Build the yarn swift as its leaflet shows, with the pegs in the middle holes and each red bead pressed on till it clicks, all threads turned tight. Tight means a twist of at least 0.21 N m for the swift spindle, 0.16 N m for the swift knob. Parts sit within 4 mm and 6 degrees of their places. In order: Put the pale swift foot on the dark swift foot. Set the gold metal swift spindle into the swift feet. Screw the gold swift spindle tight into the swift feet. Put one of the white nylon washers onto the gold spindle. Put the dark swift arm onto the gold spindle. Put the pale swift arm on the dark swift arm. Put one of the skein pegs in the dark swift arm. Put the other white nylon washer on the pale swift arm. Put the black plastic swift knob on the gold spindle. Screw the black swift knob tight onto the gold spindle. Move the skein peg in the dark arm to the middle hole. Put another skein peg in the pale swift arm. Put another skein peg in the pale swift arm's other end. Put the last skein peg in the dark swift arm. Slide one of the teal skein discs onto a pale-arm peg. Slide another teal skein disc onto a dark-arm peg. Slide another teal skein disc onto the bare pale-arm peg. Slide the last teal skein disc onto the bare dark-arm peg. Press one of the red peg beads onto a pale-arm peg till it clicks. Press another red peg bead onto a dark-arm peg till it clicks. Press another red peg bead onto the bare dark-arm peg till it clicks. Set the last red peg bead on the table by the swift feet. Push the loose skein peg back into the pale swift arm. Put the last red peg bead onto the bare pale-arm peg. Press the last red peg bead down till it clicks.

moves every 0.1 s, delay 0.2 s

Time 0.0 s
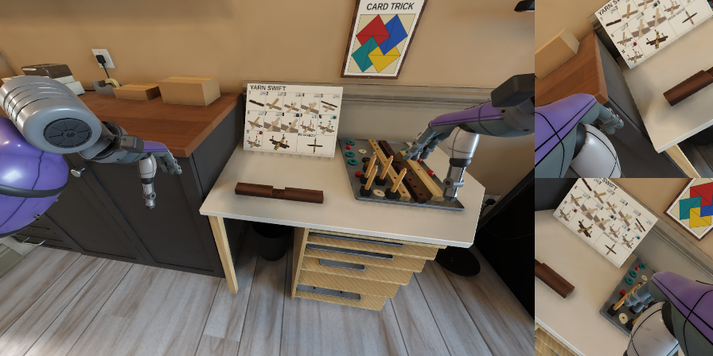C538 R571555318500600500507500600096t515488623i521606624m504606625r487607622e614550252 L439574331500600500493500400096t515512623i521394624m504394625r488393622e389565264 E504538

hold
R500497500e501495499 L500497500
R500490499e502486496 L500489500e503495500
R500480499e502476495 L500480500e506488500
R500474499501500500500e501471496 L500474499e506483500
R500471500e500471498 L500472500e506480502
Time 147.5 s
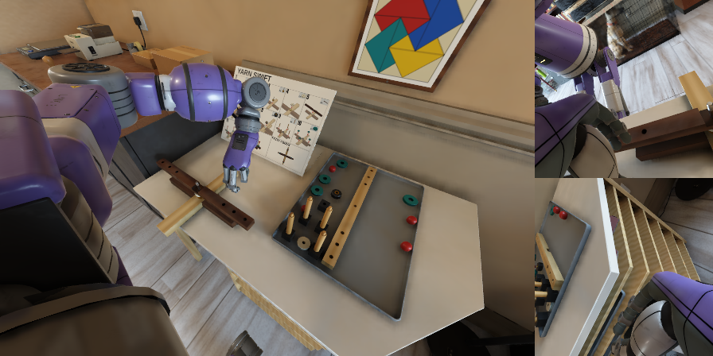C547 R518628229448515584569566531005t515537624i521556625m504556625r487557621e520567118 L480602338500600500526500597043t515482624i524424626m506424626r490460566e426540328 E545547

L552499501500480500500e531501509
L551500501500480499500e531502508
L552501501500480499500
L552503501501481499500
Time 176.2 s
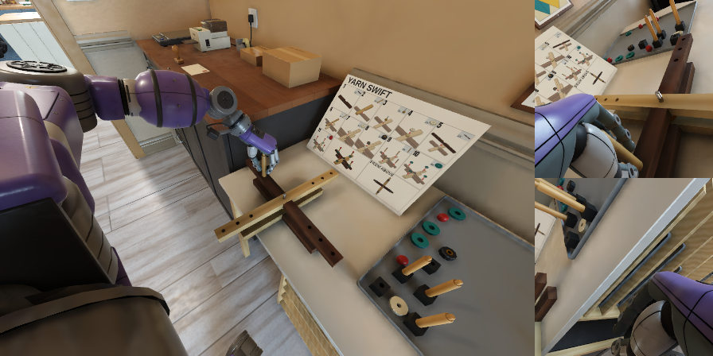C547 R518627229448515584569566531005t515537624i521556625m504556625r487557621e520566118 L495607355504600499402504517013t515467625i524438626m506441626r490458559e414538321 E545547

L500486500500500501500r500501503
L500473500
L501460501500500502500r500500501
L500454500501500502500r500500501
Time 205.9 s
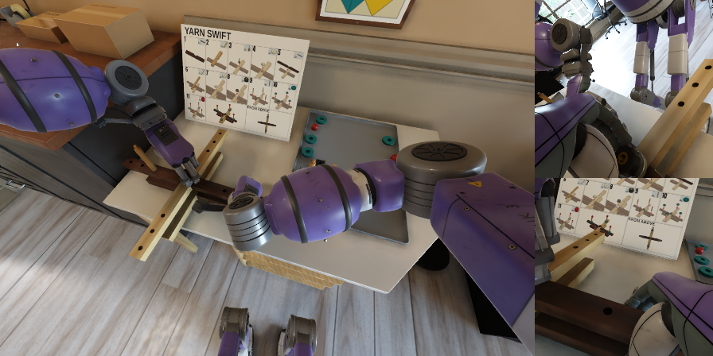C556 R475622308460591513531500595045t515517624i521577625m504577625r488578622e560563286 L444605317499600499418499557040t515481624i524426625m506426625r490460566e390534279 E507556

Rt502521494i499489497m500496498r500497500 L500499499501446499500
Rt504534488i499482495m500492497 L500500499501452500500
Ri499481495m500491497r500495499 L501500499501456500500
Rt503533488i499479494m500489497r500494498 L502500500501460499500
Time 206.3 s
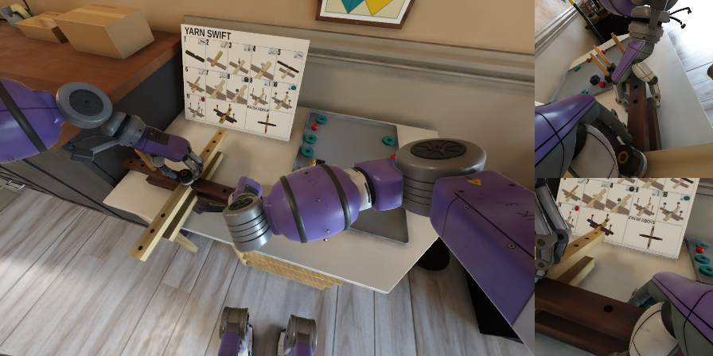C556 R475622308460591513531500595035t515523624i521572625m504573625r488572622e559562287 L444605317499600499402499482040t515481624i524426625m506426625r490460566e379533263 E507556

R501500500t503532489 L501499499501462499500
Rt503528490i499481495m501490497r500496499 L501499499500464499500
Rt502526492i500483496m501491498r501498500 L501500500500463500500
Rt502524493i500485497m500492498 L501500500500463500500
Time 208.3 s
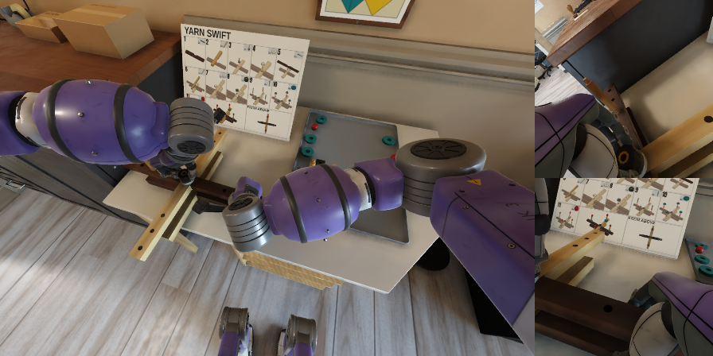C556 R475622308460591513531500595035t515523624i521572626m504573625r488569622e559562287 L444605318500600500594500465024t515472624i524433625m506434624r490460563e400541288 E507556

L499502501500559500500m500516494r500500497
L500502500500559500500i497517495r500499497
Rt500519495 L500502500500558500500
Rt499514497i500491498m500495499 L500502500500558500500
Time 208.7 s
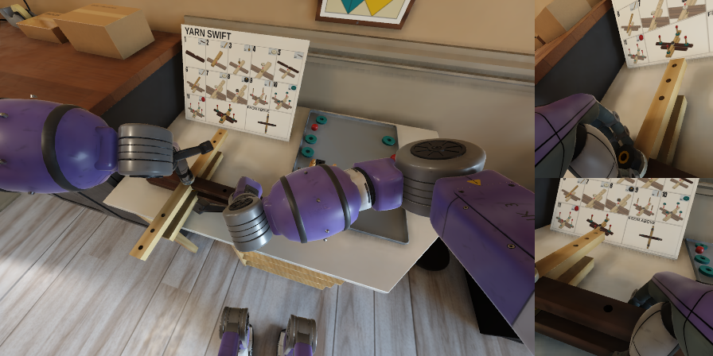C556 R475622308460591513531500595035t515523624i521572625m504573625r488569622e559562287 L444605318500600500543500410023t515472624i524434625m506435624r490460559e387536275 E507556

L500502499499554500500t503467486r500499498
L500502499499548499500
L500502499500541499500
Rt500519495i499489497m500494498 L500502499500537499500t503468487r500498499
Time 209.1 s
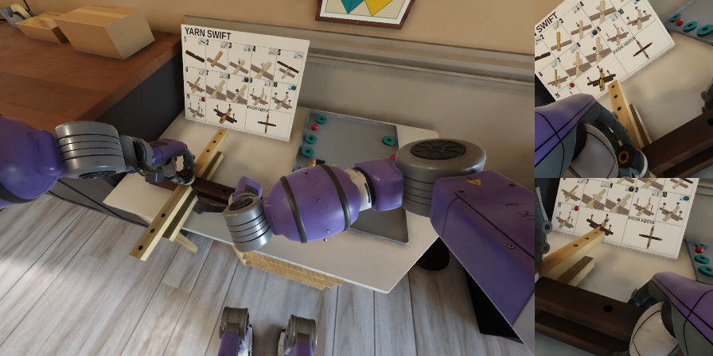C556 R475622308460591513531500595035t515522624i521572625m504573625r488569622e559562287 L444605318499600499467499406023t516472624i524433625m506434625r490459557e376534257 E507556

Rt500521495i499487497m500493498 L500502499500537499500
Rt500519495i499488497m500494498 L500502499500537499500
Rt499516496i500490498m500495498 L500502499500536500500t503469488m500515494e505496515
L500503499499539500500
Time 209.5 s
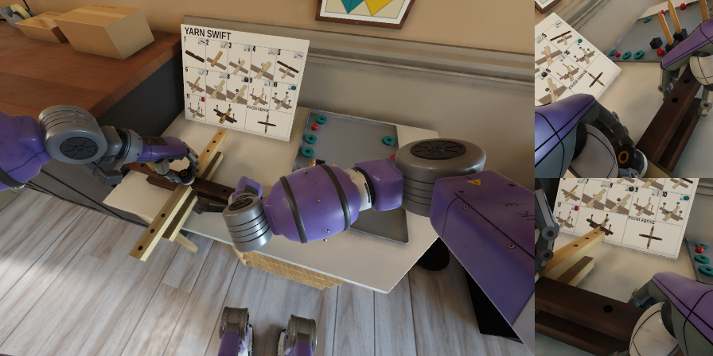C556 R475622308460591513531500595035t515522624i521572625m504573625r488568622e559562287 L444605318499600500424500436023t515472624i524433625m506434625r490457555e375533253 E507556

L500502499499543500500
Rt500519495i499489497m500494498 L500502499499547499500
Rt500522494i499487497m500493498 L500502499499552500500
Rt500525493i499485497m500492498r500497499 L500502499500556500500
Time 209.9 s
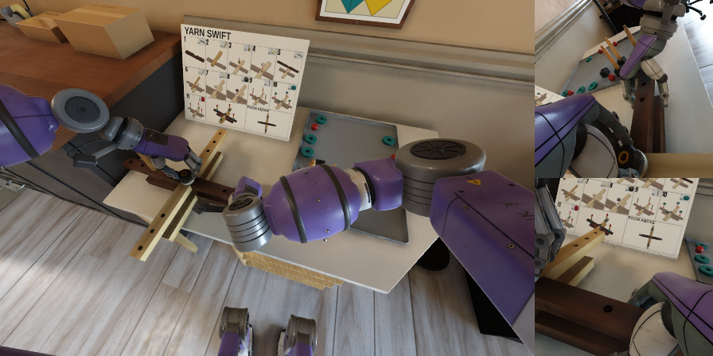C556 R475622308460591513531500595035t515522624i522572625m504573625r488568622e559562287 L444605318499600500401499487023t515472624i524433625m506434625r490456555e378532260 E507556

Rt500523494i499487497m500493498r500498499 L500502499500558500500
Rt499518496i500489498m500494499 L500502499499552500500e530501538
Rt499517496i500490498m501495499r501499500 L500502499499532500500t503470488i498516495
hold
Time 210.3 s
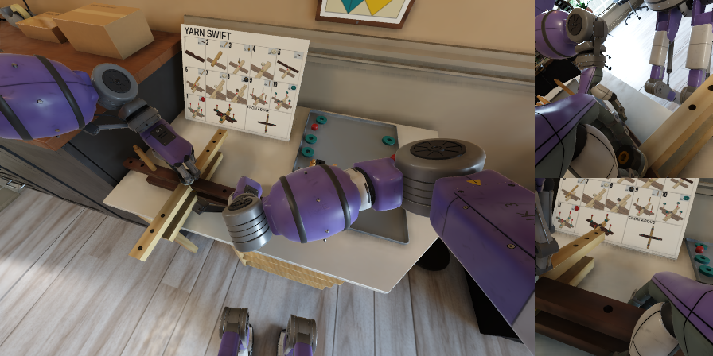C556 R475622308460591513531500595035t515522624i521572625m504572625r487568621e559562287 L444605318500600501420500560024t514472624i524433625m506434625r490456555e387534275 E507556

Rt500518495
Rt500520495i499488497m500494498
Rt500522494i499487497m500493498r500498500 L500502499500507500500t502479493i498510497m500509496
L500502499500528500500t500495499i500502499m500502499
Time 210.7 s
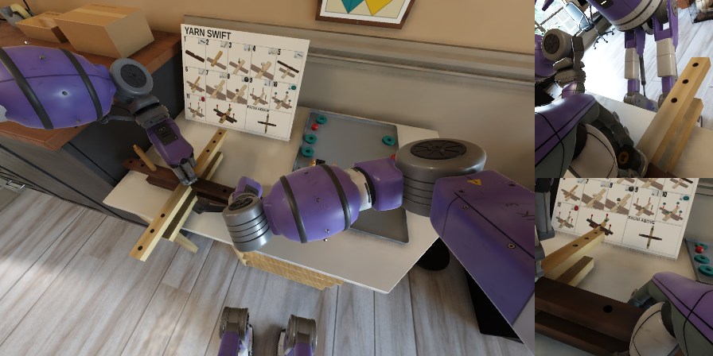C556 R475622308460591513531500595035t515522624i522572625m504572625r488568622e559562287 L444605318500600500432500574023t514473624i524434625m506434625r490456555e392534281 E507556

L500502499500541500500t500501500i500499500m500499500
Rr501497499 L500502499499529501500t500501500i500498500m500499500
Lt500501500i500498500m500498500e508497507
L499501500t500501500i500497500m500497500
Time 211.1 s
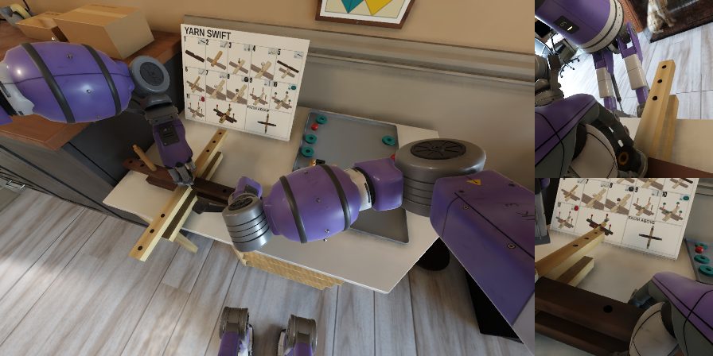C556 R475622307460591513531500595035t515522624i521572625m504572625r487568622e559562287 L444605317500600500464500593027t514475624i524433625m506433625r490456555e397534286 E507556

Lt501506499i500494500m500493500r500501502
L500500500t501506500i500496500m500493500r500503506
L500500500500499499500t501504500m500496500r500503507
L500500500500482500500r500502507
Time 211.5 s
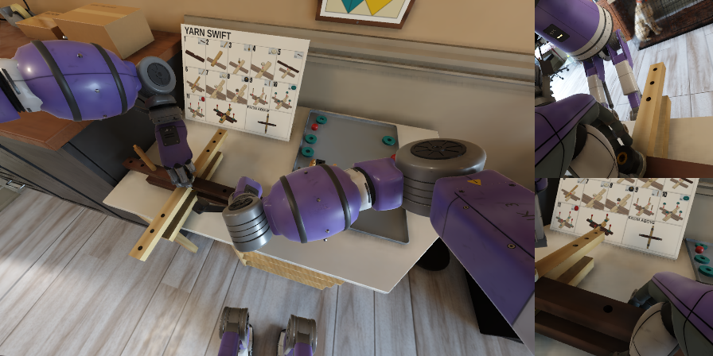C556 R475622308460591513531500595035t515522624i521572625m504572625r488568621e559562287 L444605317499600500468500595036t514479624i524428625m506428625r490457556e399534288 E507556

L500499500500460500500t500499501i500499501r500500505
L500498500500446500500r500500503e468499467
L500498500501443500500
L501499500501442500500m500501501r500500501
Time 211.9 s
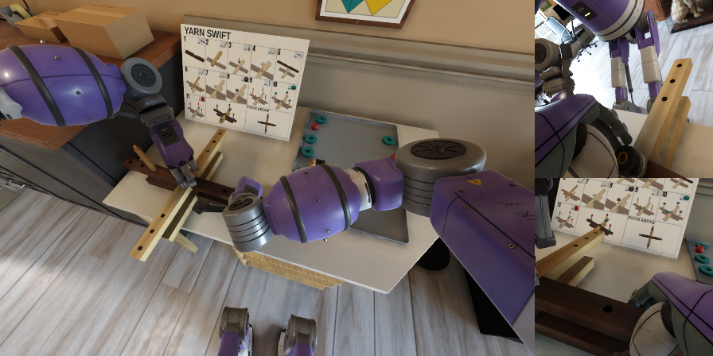C556 R475622308460591513531500595035t515522624i521572625m504572625r488568621e559562287 L444605317499600500436500577040t515481624i524426625m506426625r490460565e395534284 E507556

L501500500500441499500e470496456
L500499500500446499500
L500499500501449499500
L500499500501454499500
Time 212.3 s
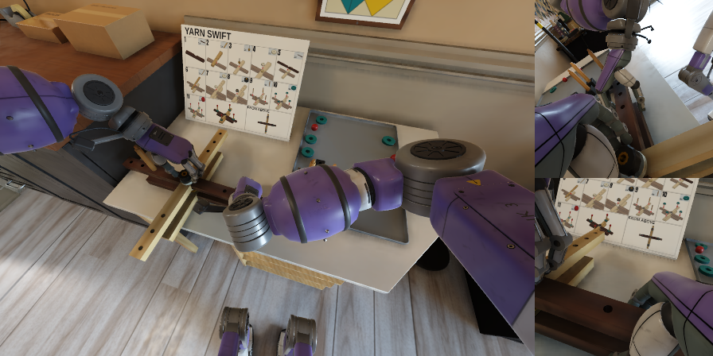C556 R475622308460591513531500595035t515522624i521572625m504572625r488568621e559562287 L444605318499600499400499506039t515480625i524426626m506426626r490460566e382533268 E507556

L501499499501459499500
L501499500501463500500
L501500500500464500500
L500500500500464499500
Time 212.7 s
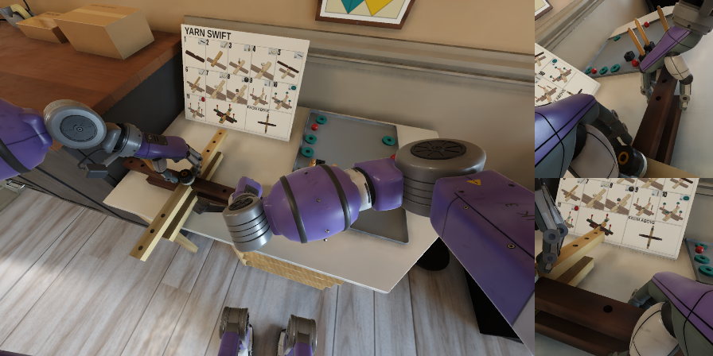C556 R475622308460591513531500595035t515522624i521572625m504572625r488568621e559562287 L444605317499600500416499446039t515480625i524426626m506426626r490460566e376533256 E507556

L500500500501464500500
L500500500501462500500
L501500501501456500500
L500499502500451500500e513503531
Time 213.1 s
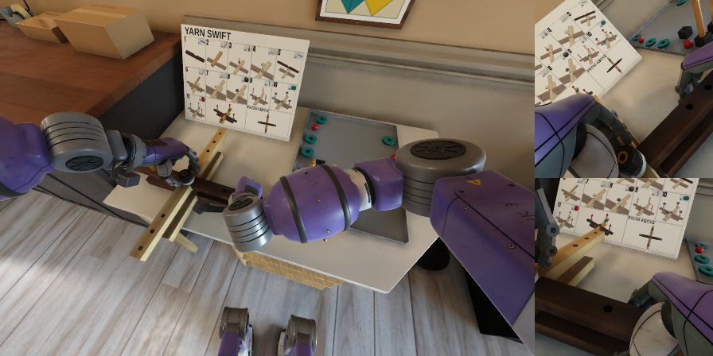C556 R475622308460591513531500595035t515522624i521572625m504572625r488568621e559562287 L444605317499600499453499412039t515480625i524426626m506426626r490459566e375534253 E507556

L501499502500446500500
L500500501501444501500
L500501500500442501500e535509553
L500500500500441501500t500497500i499504500m500502500
